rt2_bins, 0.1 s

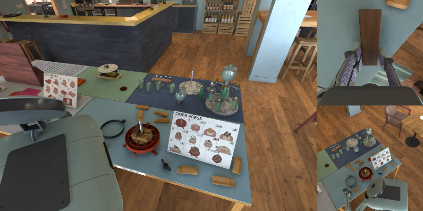R 575 -12 40, 0 0 -100, -97 26 0, 35. Base. Camera -397 -212 952, 71 -33 -62, -45 -89 -4

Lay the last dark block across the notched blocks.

0 120 118 139 129 130 117 254 128 128 128
